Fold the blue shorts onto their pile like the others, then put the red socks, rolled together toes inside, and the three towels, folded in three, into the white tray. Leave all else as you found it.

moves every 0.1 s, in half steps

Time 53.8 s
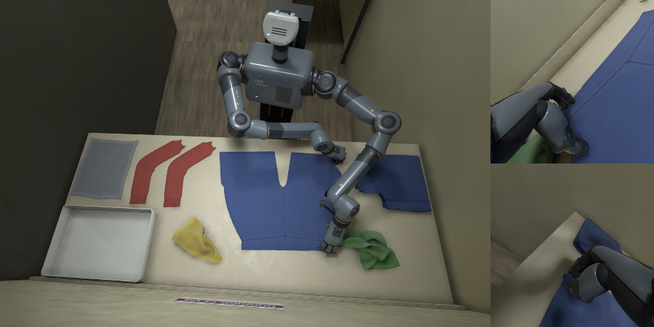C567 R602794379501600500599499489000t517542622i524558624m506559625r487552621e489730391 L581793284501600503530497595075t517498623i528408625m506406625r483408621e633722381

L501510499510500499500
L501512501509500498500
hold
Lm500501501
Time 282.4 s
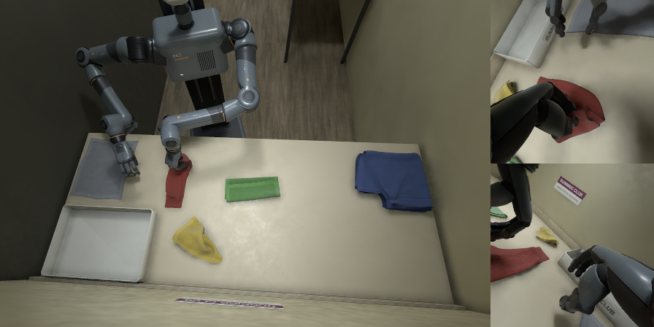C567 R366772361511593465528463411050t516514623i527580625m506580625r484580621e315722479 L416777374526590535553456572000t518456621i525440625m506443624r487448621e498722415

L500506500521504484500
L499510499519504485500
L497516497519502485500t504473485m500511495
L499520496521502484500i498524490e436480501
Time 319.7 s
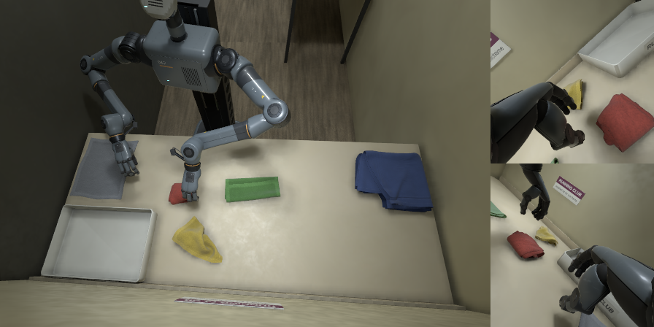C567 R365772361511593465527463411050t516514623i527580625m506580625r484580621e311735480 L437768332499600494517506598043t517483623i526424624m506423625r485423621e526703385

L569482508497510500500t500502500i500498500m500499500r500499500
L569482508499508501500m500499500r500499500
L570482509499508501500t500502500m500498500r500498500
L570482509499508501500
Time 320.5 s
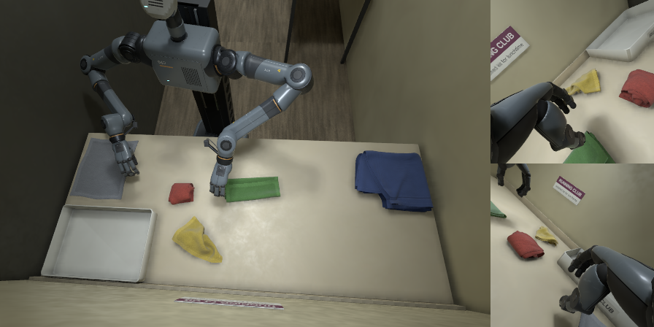C567 R365772361511593465528463411050t516514623i527580625m506580625r484580621e311735480 L467761336497600492528508596049t517486623i527420624m506420625r484420621e547688411

L539496505500504500500
L521498503
hold
hold
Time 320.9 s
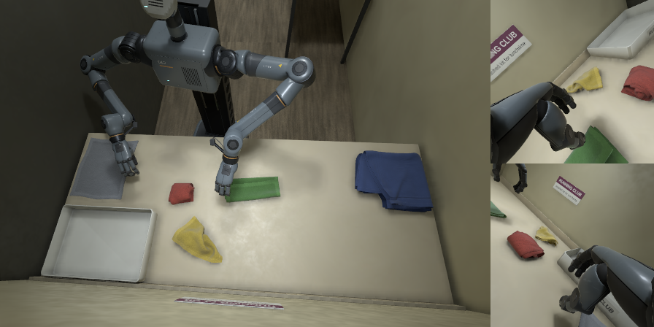C567 R365772361511593465527463411050t516514623i527580625m506580625r484580621e311735480 L471760336497600492530508595049t517486623i527420624m506420625r484420621e548685416

hold
hold
R510500496501500501500t501498500i500501500m500501500r500501500
R520500493504502502500t501497500i500503500m500502500r500502500
R530498486506504500500t500496500i500504500m500504500r500504500
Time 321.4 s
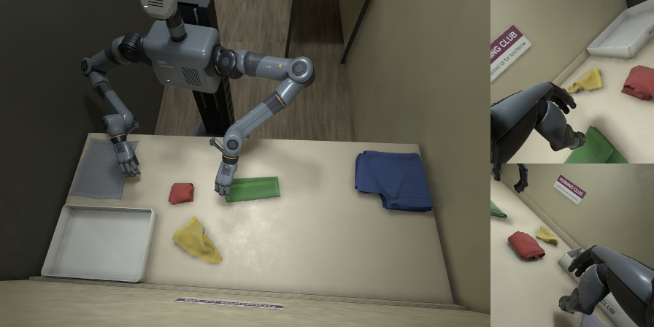C567 R367772361511593466527464411052t517513623i527581625m506581625r484581621e312736477 L471760336497600492530508595049t517486623i527420624m506420625r484420621e548685416

R539498481507504502500t500498500i500502500m500502500r500502500
R544500480507504502500t500496500i500504500m500504500r500504500
R545500481507506502500t500498500i500502500m500502500r500502500
R543500482507506502500t500495500i500505500m500505500r500505500
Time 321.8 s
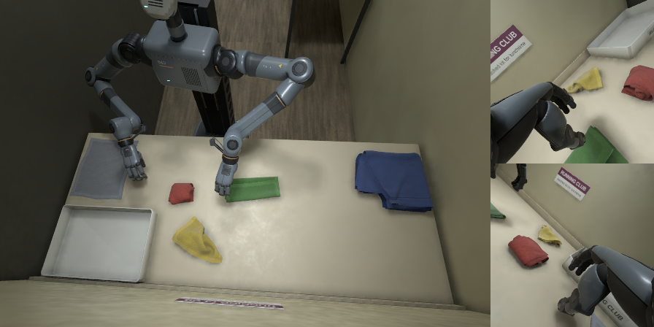C567 R376772356509595471524469408060t517509623i527585625m506585625r484585621e316743467 L471760336497600492530508595049t517486623i527420624m506420625r484420621e548685416

R542500481508504503500t500498500i500502500m500502500r500502500
R544500480508504503500t500494500i501505500m500506500r499506500
R544500480507504502500t500498500i500502500m500502500r500502500
R545502481507506502500t500494500i501506500m500506500r499506500
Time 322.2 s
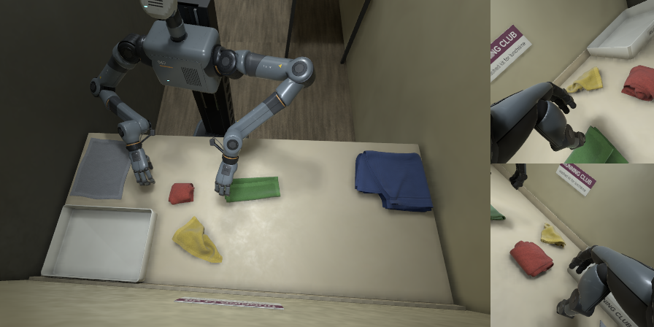C567 R386772352506597476521476405069t517504623i527589625m506590625r484590621e322748456 L471760336497600492530508595049t517486623i527420624m506420625r484420621e548685416

R545502481507506502500t500498500i500502500m500502500r500502500
R544500480508504503500t500493500i501506500m500506500r499506500
R542502481510504502500t500497500i500502500m500502500r500502500
R542502481508506500500t500493500i501506500m500506500r499506500
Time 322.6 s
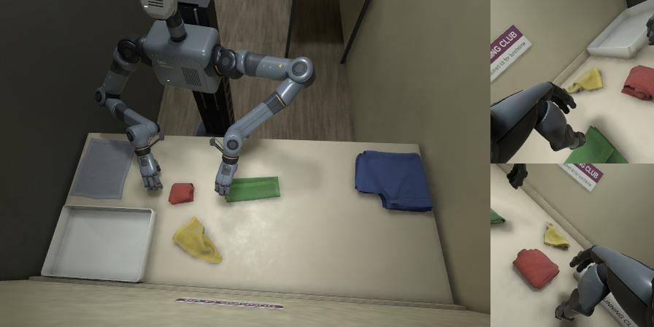C567 R395773348503598483518482403080t517498624i528595625m506595625r483595621e329751445 L471760336497600492530508595049t517486623i527420624m506420625r484420621e548685416

R545502481507506502500t500498500i500503500m500503500r500503500
R545502481507504502500t500495500i501505500m500506500r499506500
R542506481508504500500m500503500r500503500
R542510481508504500500t500496500i500504500m500504500r500504500
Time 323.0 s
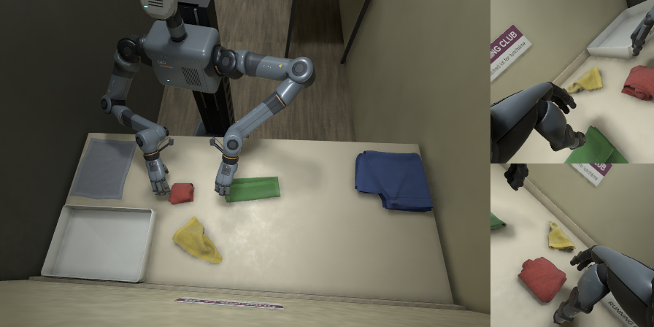C567 R405773343502599488514488402091t516493624i529601625m506600625r483601621e337752435 L471760336497600492530508595049t517486623i527420624m506420625r484420621e548685416

R542514481507504502500m500503500
R541516482507504502500t501497499i500502499m500504500r500504500e536494465
R539520484508504500500t501497499i500503499m500504500r500504500
R533526483508506500500t500496499i501505498m500504500r500504500
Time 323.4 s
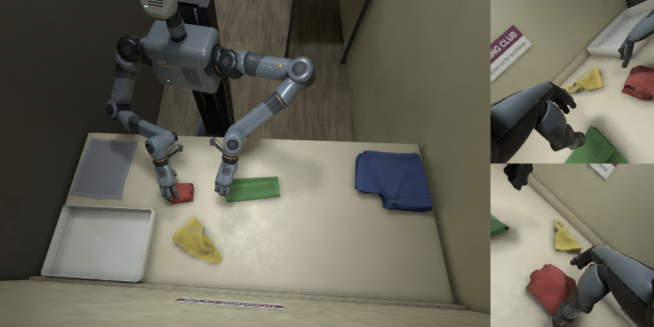C567 R414777340501600495511495401096t517490623i529601625m506605625r482605621e345751427 L471760336497600492530508595049t517486623i527420624m506420625r484420621e548685416

R528532486510506502500
R519538491
R510542493
R503548497500500500500
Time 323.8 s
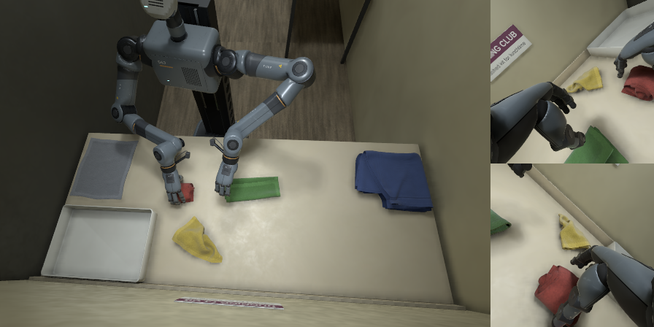C567 R418786337500600499508499400096t517487622i529602625m506607625r482607621e351752425 L471760336497600492530508595049t517486623i527420624m506420625r484420621e548685416

R501546499
R501536499
R501526501
R501514501
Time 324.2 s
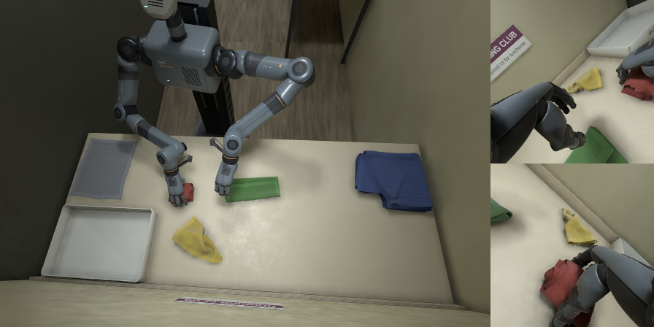C567 R418794337500600500508500400096t517487622i529602625m506607625r482607621e352754426 L471760336497600492530508595049t517486623i527420624m506420625r484420621e548685416

hold
hold
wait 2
Rt500504501i500501500m500499500r500495500
Rt500508502i500499500m500498500r501493500
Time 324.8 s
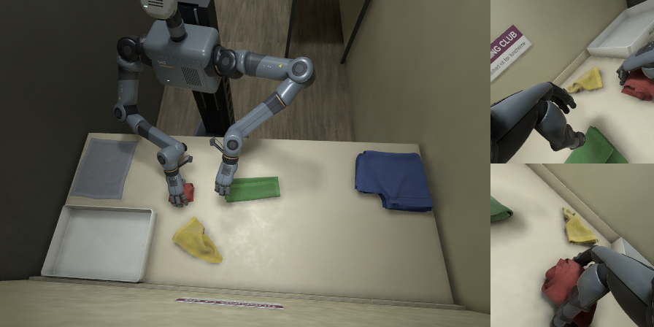C567 R418794337500600499508499400096t517489622i529602625m506607625r482604622e352754426 L471760336497600492530508595049t517486623i527420624m506420625r484420621e548685416

Rt500505502m500495500r500496499
Rt500502501
Rt500505501i500497501m500499500r500497500
Rt500516503i499491502m500497501r500496500
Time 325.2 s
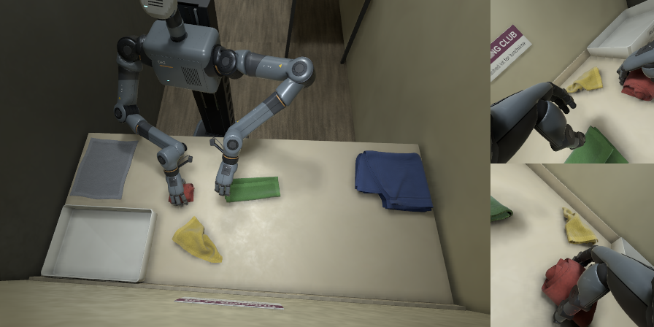C567 R418794337500600499508499400089t517496624i528599625m506603625r483600621e352754426 L471760336497600492530508595049t517486623i527420624m506420625r484420621e548685416

Rt501529503i499483502m500493501r500496500
Rt501531501i499482501m500491501r500497500
Rt501528498i499485500m500491500
Rt501520495i499489499m500493499r500497500
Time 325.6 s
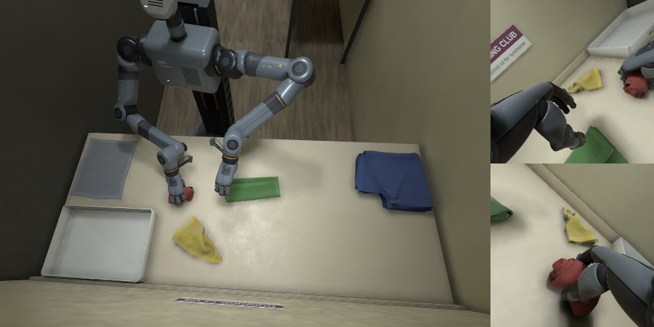C567 R418794337500600499508499400044t518527626i527581627m506594626r483596621e352754426 L471760336497600492530508595049t517486623i527420624m506420625r484420621e548685416

Rt502523489i498474492m500474496r501494500
Rt502520490i498474493m500472497r501489500
Rt501511494i499484496m500481498r501492500
Rt500491502i500502501m500502501r500497500
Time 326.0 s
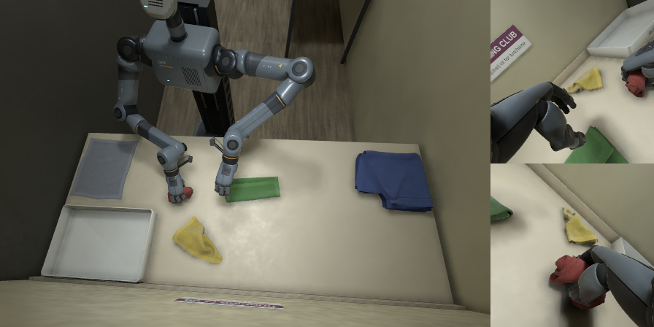C567 R418794337500600499508499400013t518539620i525565624m506570624r484586621e352754426 L471760336497600492530508595049t517486623i527420624m506420625r484420621e548685416

Rt499472504i502519502m500516501r500503500
Rt499467503i502524501m500519501r500504500
Rt499469500i502522499m500515500
Rt500485499i501509499m500507500
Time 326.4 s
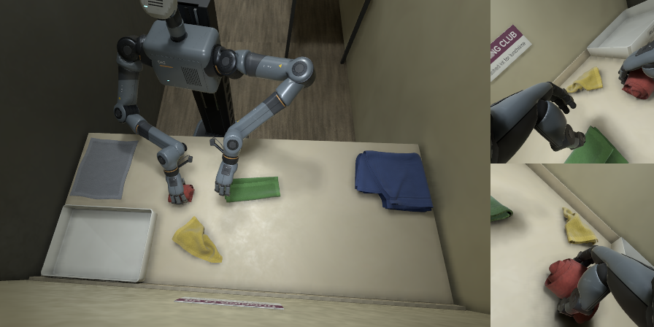C567 R418794337500600499508499400070t517504624i528590625m506590625r484590621e352754426 L471760336497600492530508595049t517486623i527420624m506420625r484420621e548685416

Rt500496499
Ri500499500
Rt500502500r500496500
Rt500514500i499493500m500496499r501494500
Rt501525499i499487500m500492499
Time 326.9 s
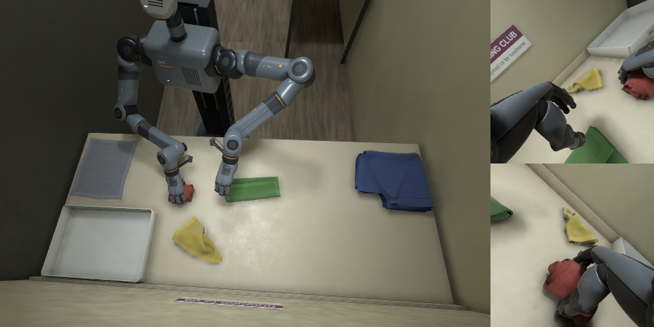C567 R418794337500600499508499400061t517510623i527586625m506588624r484586621e352754426 L471760336497600492530508595049t517486623i527420624m506420625r484420621e548685416

Rt501528497i499484499m500490499r500496500
Rt501521496i499486498m500490499r501493500
Rt500509498i499491499m500490499r501489500
Rt500501500i500496500m500494500r501492500
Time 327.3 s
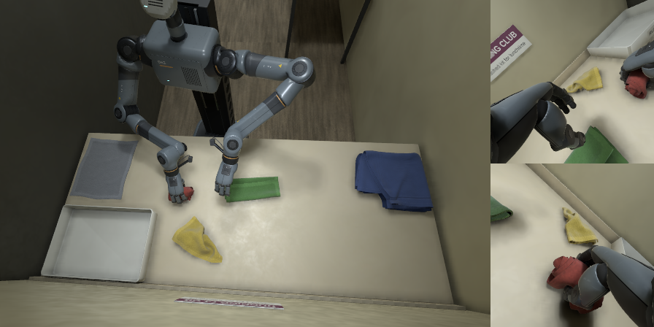C567 R418794337500600499508499400025t518532621i526572624m506576623r485577621e352754426 L471760336497600492530508595049t517486623i527420624m506420625r484420621e548685416

Rt500491502i500503501m500500501r500499500
Rt499484503i501508501m500505501r500505500
Rt499483502i501509501m500506501r499506500
Rt499487501
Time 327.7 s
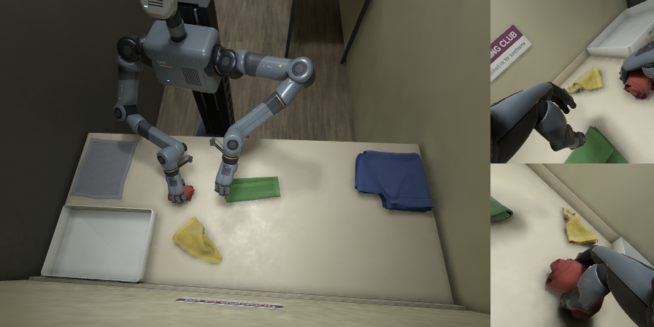C567 R418794337500600499508499400048t517516624i527580625m506580625r484581621e352754426 L471760336497600492530508595049t517486623i527420624m506420625r484420621e548685416

Rt500494500
hold
hold
Rt500504500i500499500m500499500r500495500
Rt501511499i500495499m500497499r501494500
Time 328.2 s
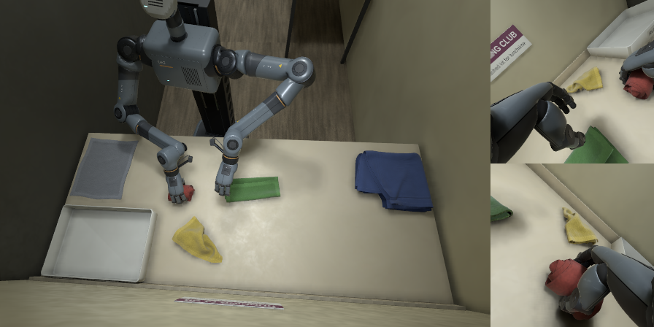C567 R418794337500600499508499400050t517514624i527581625m506581625r485579621e352754426 L471760336497600492530508595049t517486623i527420624m506420625r484420621e548685416

Rt501517498i499492499m500495499
Rt501517497i499491499m500494499r500496500
Rt501517496i499489498m500493499r500495500
Rt500508498i499493499m500494499r501494500
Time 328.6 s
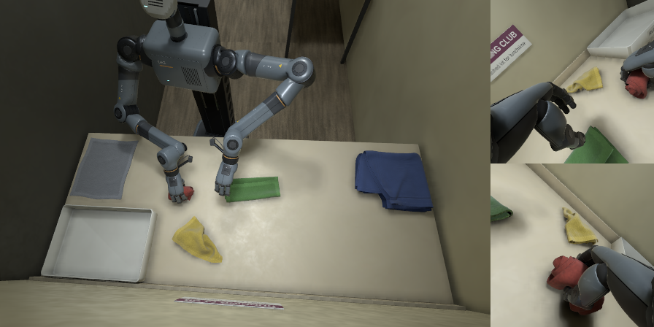C567 R418794337500600499508499400022t518533621i526569623m506573623r485573621e352754426 L471760336497600492530508595049t517486623i527420624m506420625r484420621e548685416

Rt500504500i500495500m500495500r501494500
Rt500499501i500499500r500495500
Rt500498501i500499500r500496500
Rt500498501r500496500
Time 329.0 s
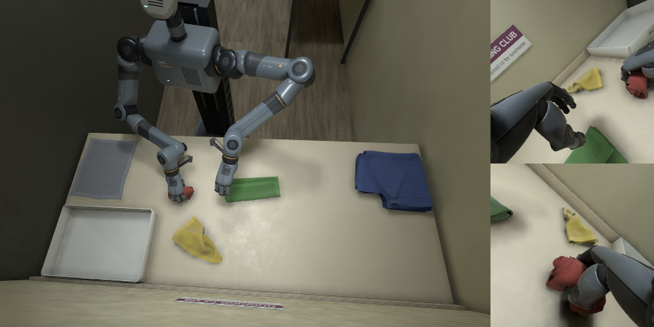C567 R418794337500600499508499400022t518531622i526569624m506570624r486568621e352754426 L471760336497600492530508595049t517486623i527420624m506420625r484420621e548685416

Rt500497501i500500501
Rm500499501
Rt500498501
Rr500499500
Rm500499500r500498500
hold
Rm500499500
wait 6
